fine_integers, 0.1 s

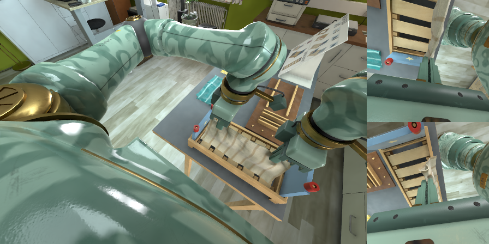R 332 -81 214, -1 -1 -100, -100 0 1, 2. L 333 80 217, -1 0 -100, -100 -1 1, 2. Base. Head 37 56. Camera 97 43 543, 44 34 -83, 60 -80 0
33226,-8117,21373,22138,-22173,-3,236,33302,8003,21672,22280,-22095,-123,245,0,0,0,6494,9805

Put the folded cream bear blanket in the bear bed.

32885,-8231,19459,22154,-22155,-8,363,32818,7903,19755,22379,-21989,-109,363,3,-1,1,6494,9805
